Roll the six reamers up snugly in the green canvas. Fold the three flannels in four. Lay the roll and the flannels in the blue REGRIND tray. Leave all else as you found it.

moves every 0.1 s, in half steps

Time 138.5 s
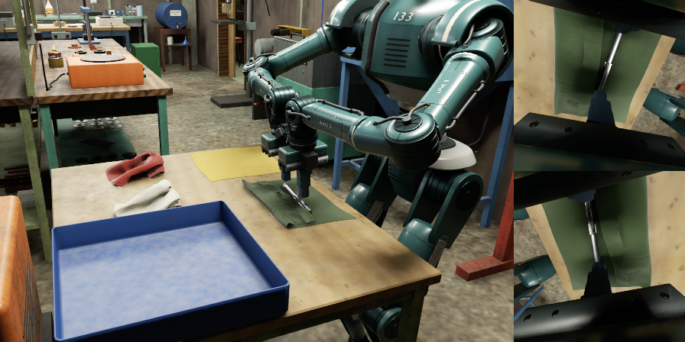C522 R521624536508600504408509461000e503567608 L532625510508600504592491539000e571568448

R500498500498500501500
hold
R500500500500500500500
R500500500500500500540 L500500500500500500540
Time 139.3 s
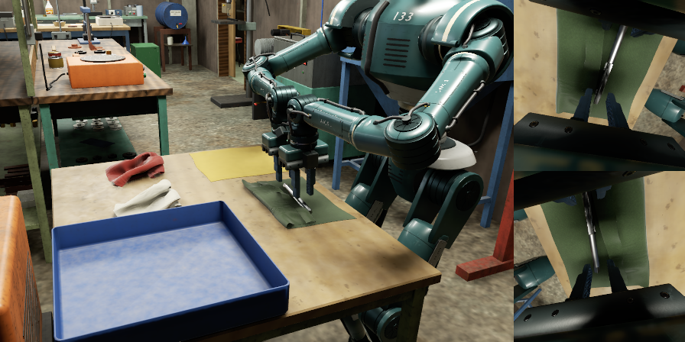C522 R520624536506600502408506461028e503566608 L531624510506600503592494539026e570568447

R496498497496500513540 L496498497496500513540
R495498498495500516540 L496498500494500514540
R495498498493500517540 L496498500493500517540
R495498498493500517540 L495498498493500517540
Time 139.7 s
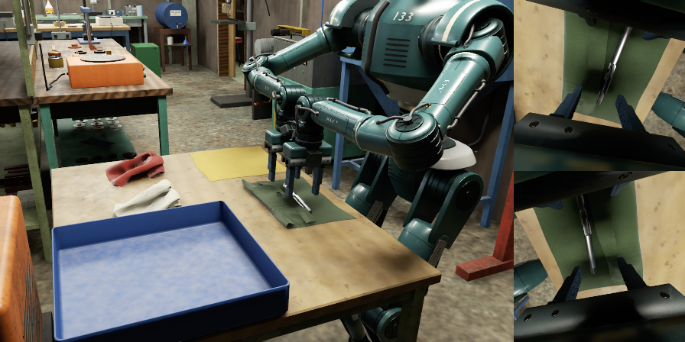C522 R519623536493600497408493461069e503566609 L530624509493600497592507539067e571567447

R496498497493500517532 L496496497493500517534
R496498497493500517500 L495496498493500517500
R495498498493500517500 L495498498493500517500
R495498498493500517500 L495498498493500517500
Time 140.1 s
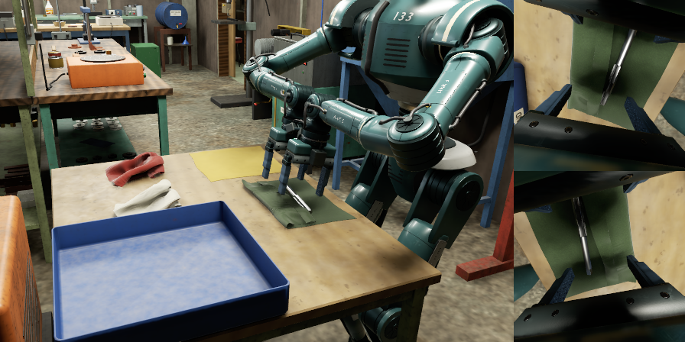C522 R518623535482598493410481462096e503566610 L529623509482598493590519538096e572568446

R495500498495500516500 L496500497494500514500
R496504497496500513500 L497504499495500512500
R498510496496500509500 L497512499496498509500
R500518500496498506500 L498518501496500506500
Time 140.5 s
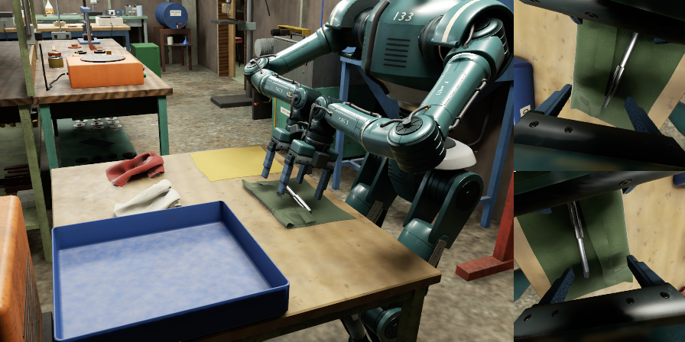C522 R518624535472595489412470463096e503568609 L529625509473596488588529538096e572569447

R498520501 L500520500
R500520500 L500518500501500502500
R500514500 L500514500
L500508500
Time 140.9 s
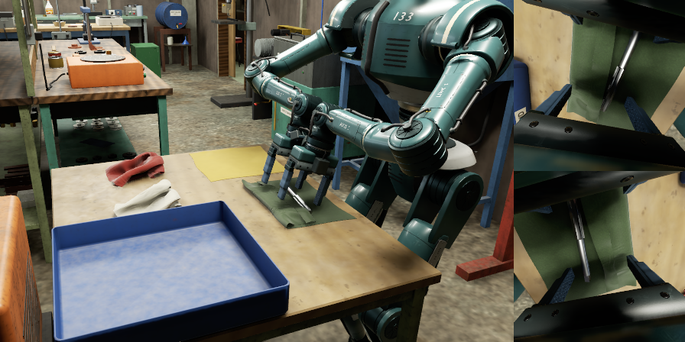C522 R517627535472595488413469462096e504569610 L529628509472595488588530537096e573570447

R500502500
hold
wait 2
R497500499 L497500499
R495500498 L495500498
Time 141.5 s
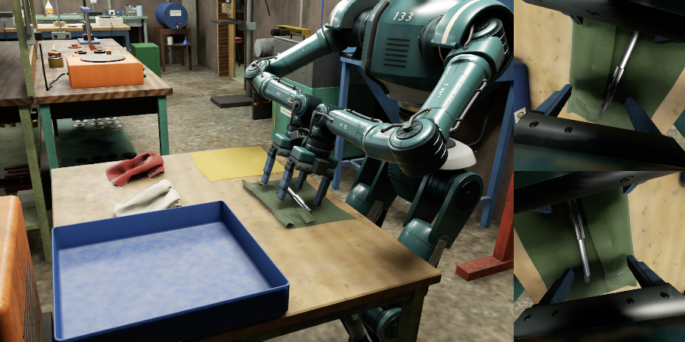C522 R517628535472595488413469462096e504569610 L529629509472595488588530537096e573570447

R491498496 L491498496
R488498495 L488498495
R486500494 L486500494
R483500493 L483500493
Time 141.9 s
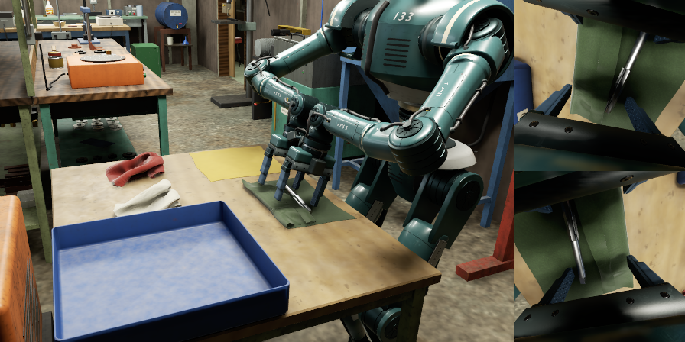C522 R515627534472595488413469462096e504569610 L527628508472595488588530537096e573570447

R483500493500502500500 L484500495
R485500492 L484500495
R486500494 L483500493
R486500494 L483498493
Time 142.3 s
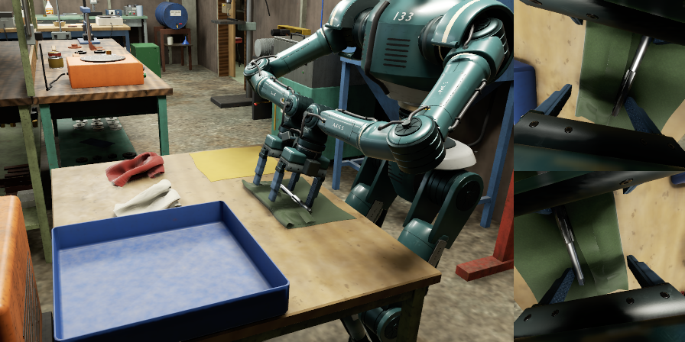C522 R512628532472595488412469463096e504568609 L523628506472595488588530537096e572569447

R484500495 L486498494
R486498494 L487500496498500501500
R488498495 L489500496
R494500496 L492500497
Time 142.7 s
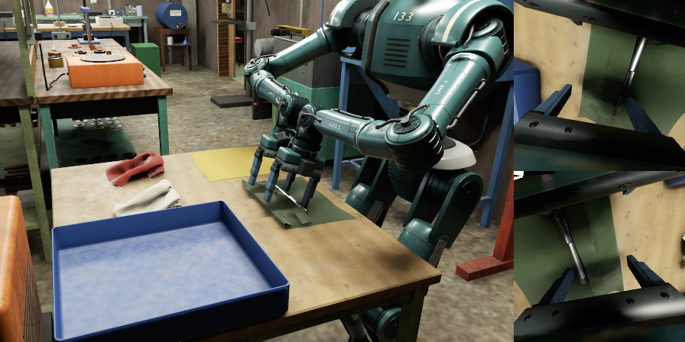C522 R509627531472595488412469463096e503567609 L520628505472595487588531537097e571568447

L496500497
hold
hold
hold
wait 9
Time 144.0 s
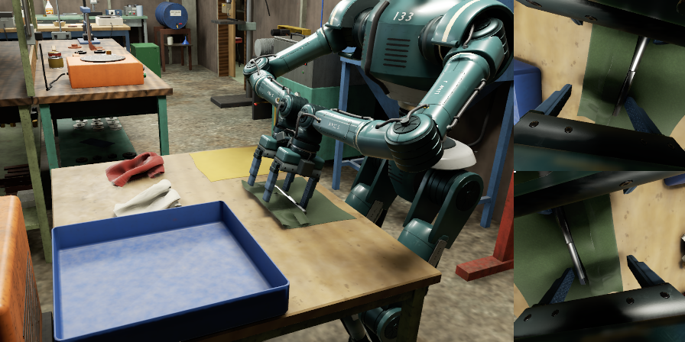C522 R508627531472595488412469463096e503567609 L519628505472595487587531537096e571568447

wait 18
R497500499 L497500499
hold
R495500498 L494502496
R492502497 L491502496
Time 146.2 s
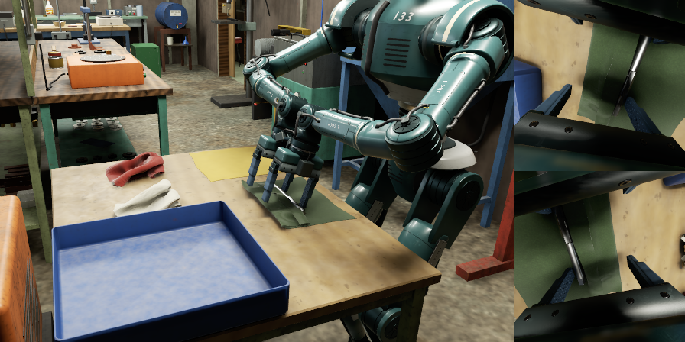C522 R508627531472595488412469463096e503567609 L519628505472595488588531537097e571568447

R491502496 L488502495
R489502496 L488502495
R489500496 L488502495501500502500
R489500496 L491502496
